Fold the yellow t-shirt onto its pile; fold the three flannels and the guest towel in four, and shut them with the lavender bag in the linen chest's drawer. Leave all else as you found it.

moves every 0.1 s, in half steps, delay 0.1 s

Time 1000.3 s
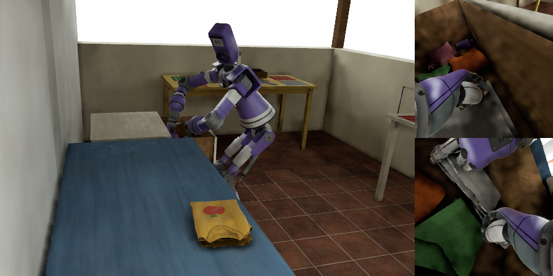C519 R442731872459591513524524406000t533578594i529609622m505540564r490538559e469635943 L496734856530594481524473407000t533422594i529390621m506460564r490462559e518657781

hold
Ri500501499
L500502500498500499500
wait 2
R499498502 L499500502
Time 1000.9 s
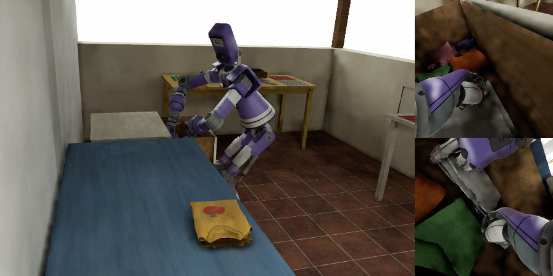C519 R442731872459591513524524406000t533578594i529609621m505540564r490538559e469635943 L496734856530593481524473407000t533422594i529390621m506460564r490462559e518657781

R499492502e504502508 L499496502
R499484502i501501500e507502512 L498490503
R502478501e506498513 L498482506498500499500
R502472501 L497474505
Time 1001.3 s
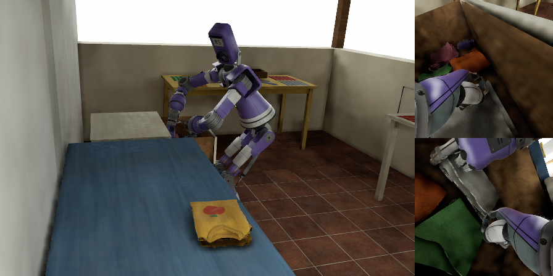C519 R442728872459590513524524406000t533578594i529611621m505540564r490538559e470635945 L496732857530593480524472407000t533422594i529390621m506460564r490462559e517656781

R500472500i500499500 L498470503
R501470503 L497464501
R502470504 L498460499499500502500
R507468507498500496500 L496450495
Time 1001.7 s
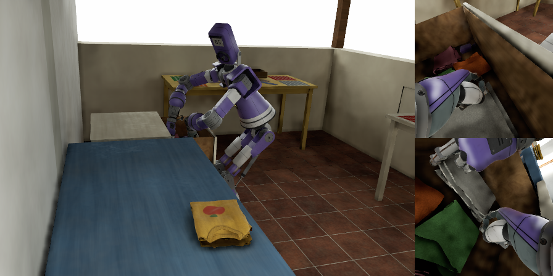C519 R442722872459590513524524406000t533578594i529609621m505540564r490538559e471632948 L495725857530593480524472407000t533422594i529390621m506460564r490462559e516654780

R512468508496500492500 L494442491502500504500
R518466509493500488500 L490430486503498507500
R523466513492502487500e506472528 L489422481504498508500
R526466515489504483500e507472529 L487416477506500509500
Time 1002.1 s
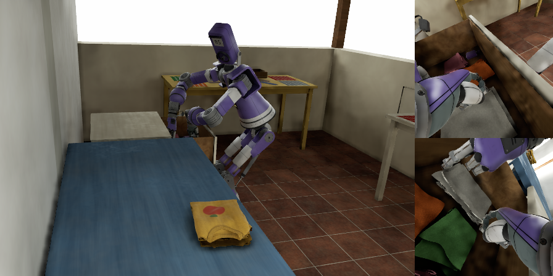C519 R446716874465593509525519405000t533578594i529609621m505540564r490538559e471629952 L494713855527595481526474407000t533422594i529390621m506460564r490462559e516649775

R528468516488502482500e511476531 L486414471507500512500
R523470513488502482500 L488418471507500512500
R521472509489502483500 L491424470506498509500e517454461
R517474507491500484500 L493430467506498509500
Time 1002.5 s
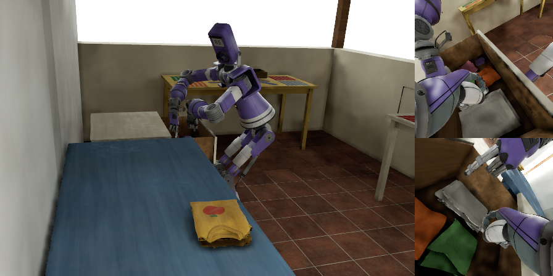C519 R452709877478598501525507403000t533578594i529609621m505540564r490538559e474623960 L490693848518598487529482406000t533422594i529390621m506460564r490462559e519638765

R514474507490500486500 L496434463506496509500
R513476506490500486500 L498436460504496508500
R513478506490500486500 L498436456504494508500
R511480505490500486500 L500438450506494509500
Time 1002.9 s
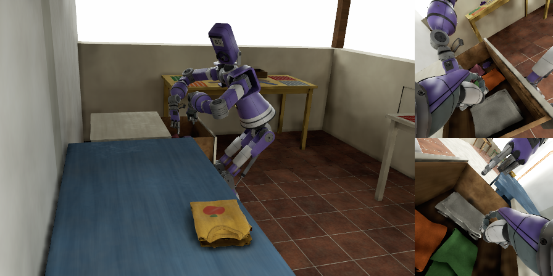C519 R455704878486599495526498403000t533578594i529609621m505540564r490538559e476622963 L489681841512599491532487406000t533422594i529390621m506460564r490462559e524632759

R513480506490500486500 L502440446506494509500
R511480505490498486500 L504442443504494508500
R509480504488498485500 L505442438504492508500
R505484503490500486500 L505450441504492508500
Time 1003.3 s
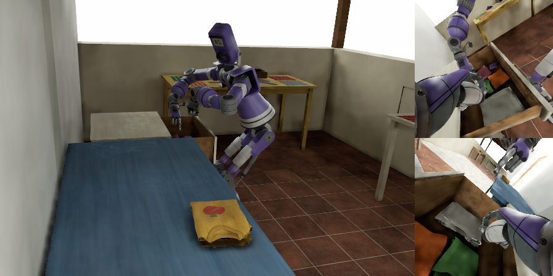C519 R458699878498599486526487404000t533578594i529609621m505540564r490538559e480623967 L490667828505600496538494408000t533422594i529390621m506460564r490462559e540621749

R504486505491500489500 L506456444504494508500
R503490502494498491500 L505466456503496507500
R502492501494498494500 L504476469502496504500
L502488482
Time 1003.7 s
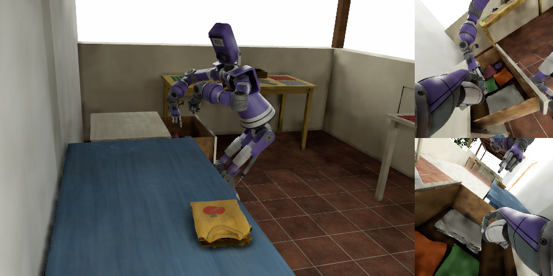C519 R459697879505598480525480405000t533578594i529609621m505540564r490538559e481624968 L491659819500600499542499409000t533422594i529390621m506460564r490462559e552616746

hold
L498500499500500500500
hold
hold
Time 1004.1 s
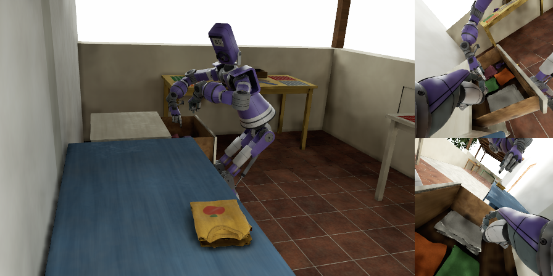C519 R459697879505598480525479405000t533578594i529609621m505540564r490538559e482624968 L491658818500600499542499409000t533422594i529390621m506460564r490462559e552615745

Rt499494508i498500501m500499504r500499501
Rt497473524i496499502m500500523r500497514
Rt490436532i494496503m499526553r499509545
Rt487425521i494496502m499559554r497547560
Rt487443507m499558535r498564547
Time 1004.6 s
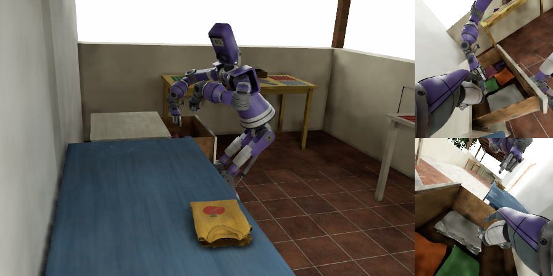C519 R459697879505598480525479405008t530552618i525609623m505540591r490534577e482624968 L491658818500600499542499409000t533422594i529390621m506460564r490462559e552615745

Rt490466496r499553518
Rt494484496m500519500r500525501
Rr500514497
hold
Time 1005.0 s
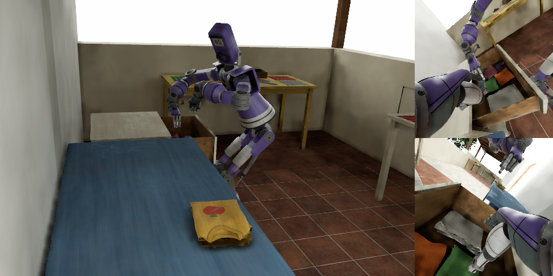C519 R459697879505598480525479405096t516492624i521606624m504599626r488597623e481624968 L491658818500600499542499409000t533422594i529390621m506460564r490462559e552615745

hold
hold
R501488506502500501500t500510502i500496502m500497500r500495500
R503474514505502503500t500511502m500495500r500494500
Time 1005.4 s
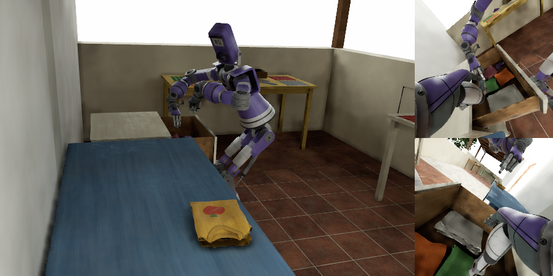C519 R459696879505598480525480405096t515488623i521606624m504606625r488606621e482624968 L491658818500600499542499409000t533422594i529390621m506460564r490462559e552615745

R506458523507502507500i500495501r500494500
R507450529508502513500t500505500i500494500m500495500r500494500
R509446533509502516500t500504500m500495500r500494500
R511444534509502516500t500504500i500496500m500495500r500494500
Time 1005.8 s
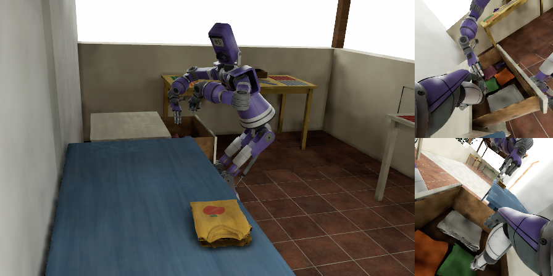C519 R460687884497599485525486404084t515500625i521598625m504600625r488597621e487617975 L491658818500600499542499409000t533422594i529390621m506460564r490462559e552615745

R513446535508502517500t500505500i500495500m500495500r500494500
R512452532504500519500t500504500i500495500m500495500r500494500
R513458530503500521500t500504500i500495500m500495500r500494500
R513460530502500523500t500504500i500495500m500495500r500494500
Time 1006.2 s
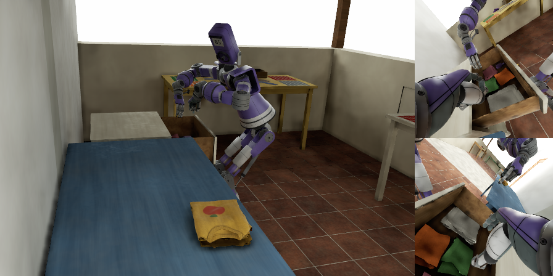C519 R462676891484598490525494403073t515505625i521592625m504593625r488590621e496611982 L491658818500600499542499409000t533422594i529390621m506460564r490462559e552615745

R513468528502500523500i500495500m500495500r500494500
R511474524500500522500t500503500i500495500m500495500r500495500
R509482518499500519500t500503500i500495500m500495500r500495500
R508490513498500513500t500503500i500495500m500495500r499495500
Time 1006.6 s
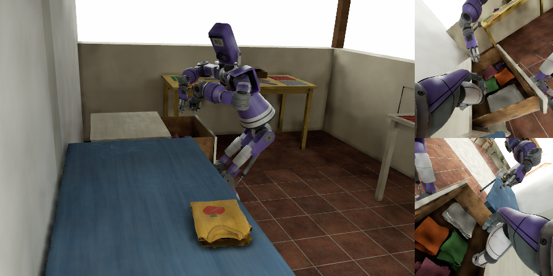C519 R464670897470595491526499403064t515508625i521587625m504588625r488583621e504610987 L491658818500600499542499409000t533422594i529390621m506460564r490462559e552615745

R504496505t500504500i500495500m500495500r499495500
Rt500504500i500495500m500495500r500495500
Rt500504500i500495500m500495500r500495500
Rt500504500i500495500m500495500r500495500
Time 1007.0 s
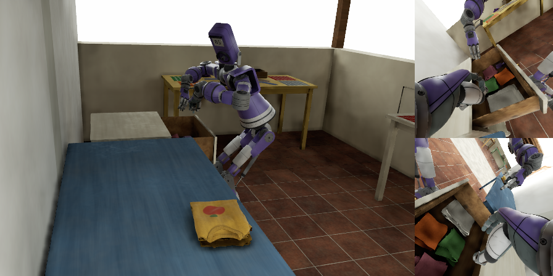C519 R465669898464593490526500403052t515513625i521580625m504581625r487577621e508609989 L491658818500600499542499409000t533422594i529390621m506460564r490462559e552615745

Rt500504500i500495500m500495500r500496500
Rt500504500i500495500m500495500r500496500
Rt500504500i500495500m500495500r500496500 B496500500
Rt500505500i500495500m500495500r500496500 B485500501
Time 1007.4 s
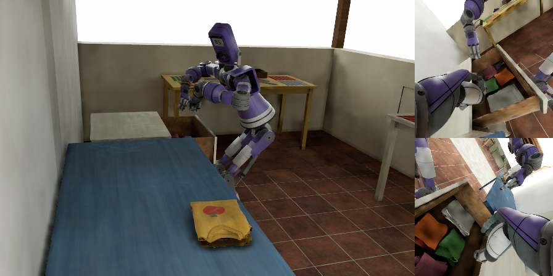C519 R465669898464593490526500403041t515518625i521573625m504575625r487571621e508609989 L491658818500600499542499409000t533422594i529390621m506460564r490462559e553615746

Rt500505500i500495500m500495500r500496500 B470500501
Rt500505500i500495500m500495500r500496500 L508498503 B456500502
R508496503t500505500i500495500m500495500r500496500 B446500502
Rt500505500i500495500m500495500r500496500 B440500503
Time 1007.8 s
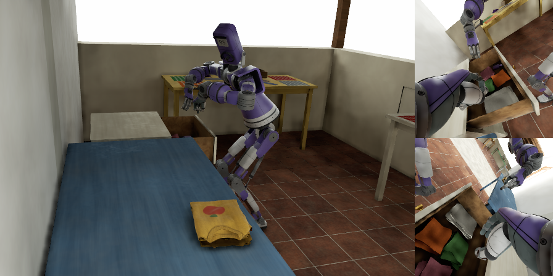C519 R478669901464593490526500403029t515523625i521567625m504568625r487566621e524609992 L504658821500600499542499409000t533422594i529390621m506460564r490462559e569615750

Rt500505500i500495500m500495500r500496500 B438500503
Rt500505500i500495500m500495500r500496500 B442501503
Rt500505500i500495500m500495500r500496500 B449501502
Rt500505500i500495500m500495500r500496500 B461500501
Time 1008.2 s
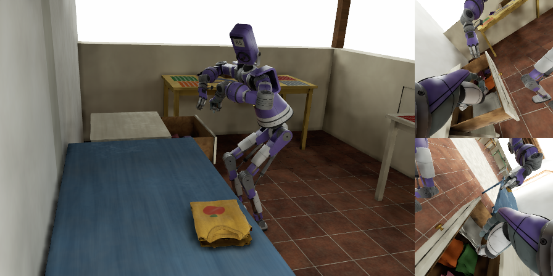C519 R500669906464593490527500404019t515528625i521562625m504563626r487562621e542609997 L527658826500600499543499410000t533422594i529390621m506460564r490462559e589615754

R496502499t500505500i500495500m500495500r500496500 B474500501
Rt500506500i500494500m500494500r500496500 B488500501
Rt500506500i500494500m500494500r500496500
Rt500506500i500495500m500494500r500496500
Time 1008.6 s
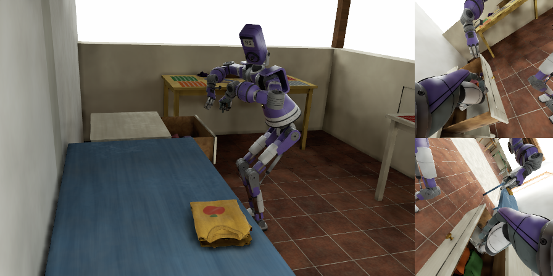C519 R512668909464593489527500404004t515536625i521555626m504555626r487556621e554609999 L540658829500600499543499410000t533422594i529390621m506460564r490462559e602615757

Rt500506500r500496500
Rt500504499i500497499m500498499r500496500
Rt501511496i499493497m500496498r500498500
Rt502518492i499489495m500495497
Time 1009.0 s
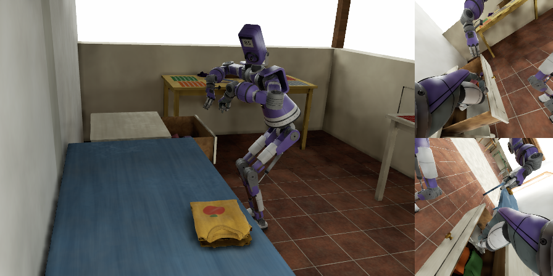C519 R511669909464593490527500404000t515541625i521551626m504551625r487551621e553609999 L539658829500600499543499410000t533422594i529390621m506460564r490462559e601615757

hold
Rt501507498i499494498m500499500
Rt500501499i499497499m500500501
Ri499497499
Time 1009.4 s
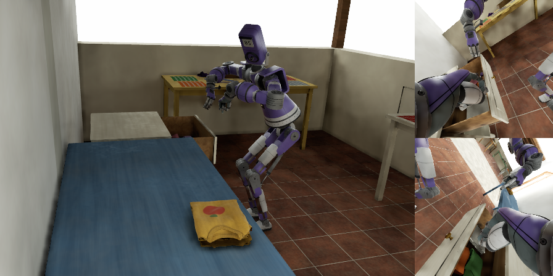C519 R511669909464593490527500404000t515544623i522551626m504549625r487551621e553609999 L539658829500600499543499410000t533422594i529390621m506460564r490462559e601615757

Ri500497499m500499500
hold
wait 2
Re501504498
hold
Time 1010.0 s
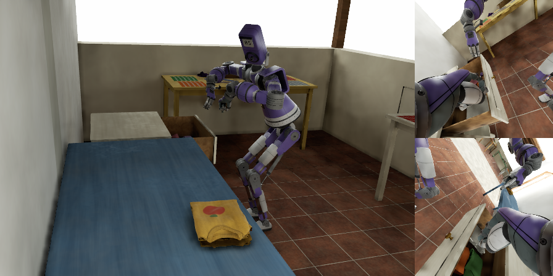C519 R511669909464593490527500404000t514541623i522551626m504549625r487551621e553609999 L539658829500600499543499410000t533422594i529390621m506460564r490462559e601616757

Re501504498
Re501502498
Re501502498
Re501500498
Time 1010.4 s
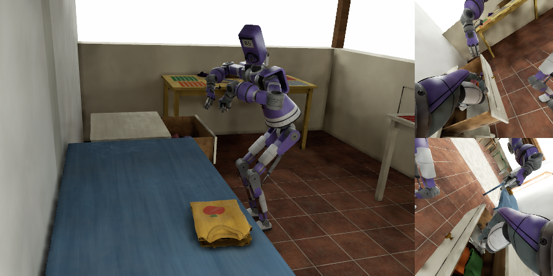C519 R511669909464593490527500404000t514541623i522551626m504549625r487551621e553610999 L539658829500600499543499410000t533422594i529390621m506460564r490462559e601616757

Re501502498
Re501502498
Re501502498
Re501502498
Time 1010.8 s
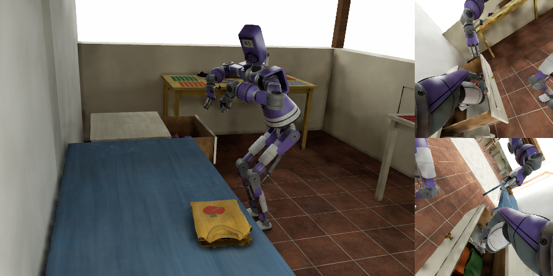C519 R511669909464593490527500404000t514541623i522551626m504549625r487551621e554610999 L539658829500600499543499410000t533422594i529390621m506460564r490462559e601616757

Rt501504499e501502498
Re501502498
Re501502498
Re514558500 Le502500501
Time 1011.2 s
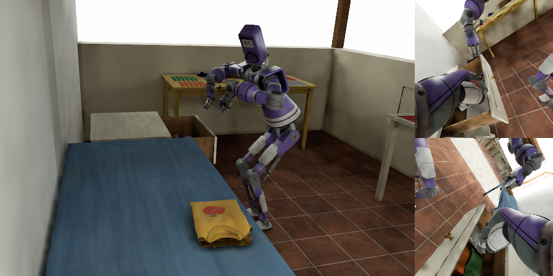C519 R511669909464593490527500404000t515541624i522551626m504549625r487551621e554611999 L539658829500600499543499410000t533422594i529390621m506460564r490462559e601616757

Rm500500499e519572501
Re524588497
Re533606493
Re543622490
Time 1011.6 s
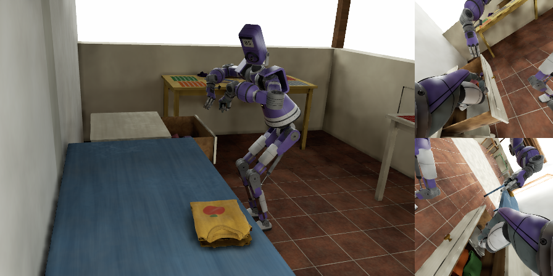C519 R512668907464593489530500405000t515542624i522551626m504549625r487551621e553615999 L539658829500600499543499410000t533422594i529390621m506460564r490462559e601615757

R498514525e550594497
R504530529e547548505
R513544528502504501500e540506512
R518554527e543500514
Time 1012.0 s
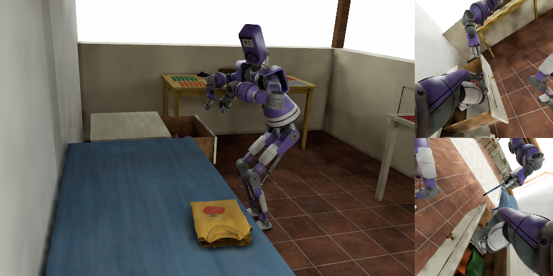C519 R512671910465593489527499404000t515542624i522551626m504550625r487551621e560631998 L539658829500600499543499410000t533422594i529390621m506460564r490462559e601615757

R522564529
R522568529500502500500
R517566521
R512560515
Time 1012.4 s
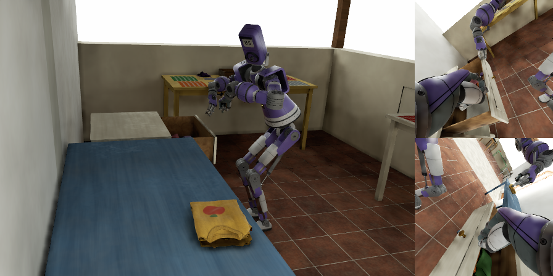C519 R517686916464593490526499403000t515542624i522551626m504550625r487551621e572635999 L539658829500600499543499410000t533422594i529390621m506460564r490462559e601615757

R510556507500500507500
R509556504497500515500
R509554501494500523500
R508552503491500528500
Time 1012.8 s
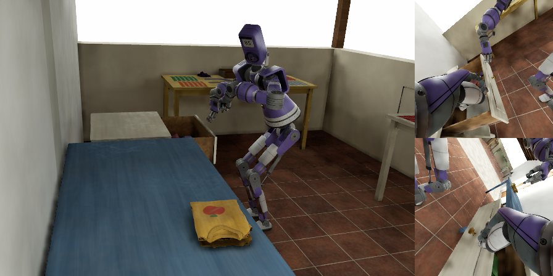C519 R518698918457590488526500403000t515542624i522551626m504550625r487551621e581641998 L539658829500600499543499410000t533422594i529390621m506460564r490462559e601615757

R506544502492500531500e557520490
R506542502491500535500e552514491
R506536502491500535500e543508493
R506528502492500531500e528500497
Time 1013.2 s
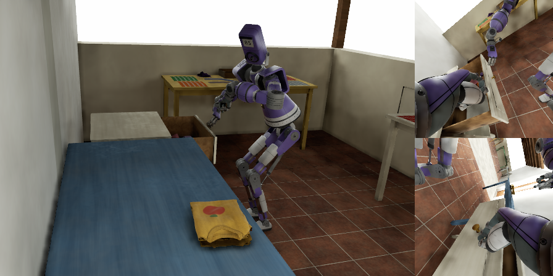C519 R519707918438577483526500403000t515542624i522551626m504550625r487551621e591644996 L539659829500600499543499410000t533422594i529390621m506460564r490462559e601616757

R503522499493500529500e512496501
R499520497493500529500t500503499e509504497
R495520497494500527500
R493518496494500527500
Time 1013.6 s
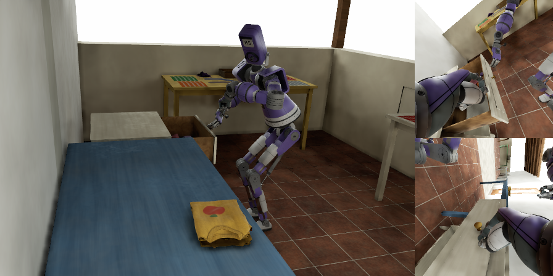C519 R519711917423561479526500403000t515542624i522551626m504550625r487551621e596646994 L539658829500600499543499410000t533422594i529390621m506460564r490462559e601615757

R491514492493500529500
R489512491493500529500
R488510489494500527500
R488508489494500523500
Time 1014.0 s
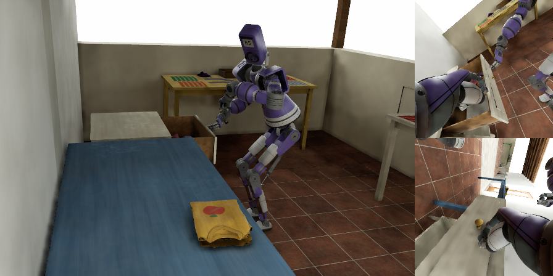C519 R516714916413543477525499403000t515542624i522551626m504550625r487551621e612661977 L539658829500600499543499410000t533422594i529390621m506460564r490462559e601615757

R489506491497500519500
R492504494497500515500
R495502497
R498500499
